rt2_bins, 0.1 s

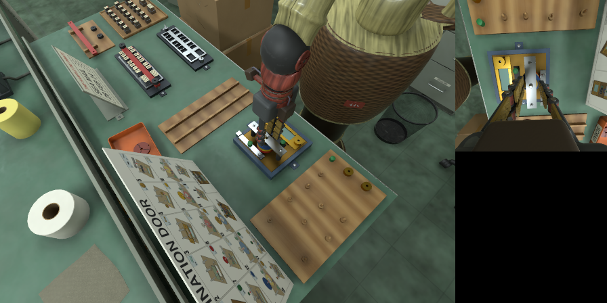R 436 -265 89, 0 0 -100, 80 -60 0, 35. Base. Camera 784 -268 635, -44 -15 -88, -24 97 -4

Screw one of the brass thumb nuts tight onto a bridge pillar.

0 128 128 130 128 128 128 188 128 128 128
